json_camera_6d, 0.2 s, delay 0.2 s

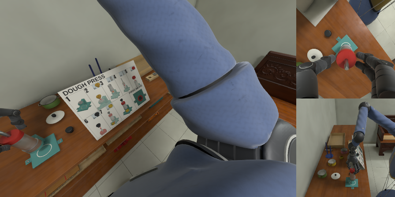R -525 141 374, 0 69 73, 0 73 -69, 59, tips 0 -41 177, 15 40 178, -15 40 178. Base. Camera 1352, 0 -69 -73
{"arm": {"position": [-0.525, 0.141, 0.374], "rotation": [1.000, 0.006, 0.000, -0.005, 0.726, -0.687], "gripper": 0.059, "thumb": [0.000, -0.041, 0.177], "index": [0.015, 0.040, 0.178], "middle": [-0.015, 0.040, 0.178]}, "base": [0.000, 0.000, 0.000]}

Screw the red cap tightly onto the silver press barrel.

{"arm": {"position": [-0.526, 0.143, 0.373], "rotation": [0.692, -0.517, 0.504, 0.722, 0.505, -0.473], "gripper": 0.059, "thumb": [0.000, -0.042, 0.177], "index": [0.015, 0.040, 0.178], "middle": [-0.015, 0.040, 0.178]}, "base": [0.000, 0.000, 0.000]}
